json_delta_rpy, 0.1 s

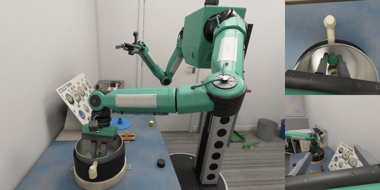R 535 -55 432, 44 89 -8, 88 -42 21, 110. L 588 511 83, 5 27 -96, 98 -20 0, 23. Base. Camera 466 941 471, -5 -95 -32, -100 4 4

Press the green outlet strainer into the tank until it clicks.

{"left": {"position": {"x": 0.3, "y": 0.0, "z": -6.0}, "grip": 0.00}}
